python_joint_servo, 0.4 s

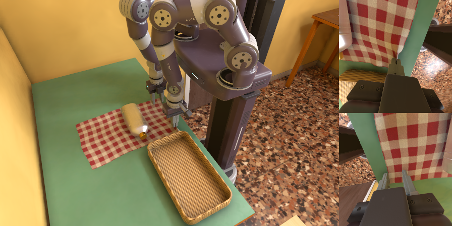R joints -18 42 46 116 1 -25 -73, 238 -133 21, 0 -1 -100, 100 1 0, 38. L joints -35 34 51 110 0 -15 -54, 238 64 36, 0 0 -100, -100 0 0, 2. Torso joints 796. Base. Camera 563 692 799, -31 -64 -70, -90 43 0
right.servo_j([-0.317, 0.737, 0.811, 2.023, 0.015, -0.432, -1.278])
right.gripper.move(0.038)
left.servo_j([-0.609, 0.596, 0.885, 1.917, -0.008, -0.261, -0.948])
left.gripper.move(0.002)
torso.move(0.796)
base.move(0.000, 0.000, 0.000)

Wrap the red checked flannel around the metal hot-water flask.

right.servo_j([-0.314, 0.764, 0.814, 1.996, 0.016, -0.435, -1.281])
